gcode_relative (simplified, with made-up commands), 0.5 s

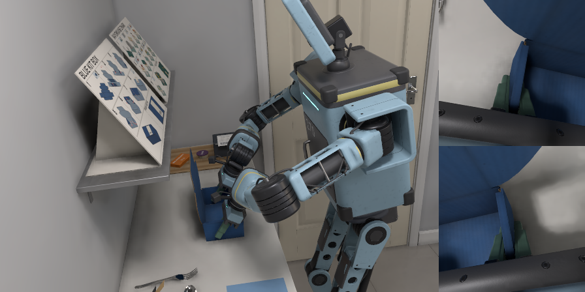R 446 -119 899, 58 -2 -82, -2 -100 0, 10. L 450 101 897, 56 -1 -83, -2 -100 0, 9. Base. Camera 456 1231 1759, -3 -90 -43, -99 9 -11

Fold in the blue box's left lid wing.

T1 G91 G1 X0.0 Y-0.6 Z-0.8 A0.0 B0.0 C0.0 S7.2
T2 G91 G1 X0.3 Y0.3 Z7.0 A0.1 B-0.1 C0.3 S24.9
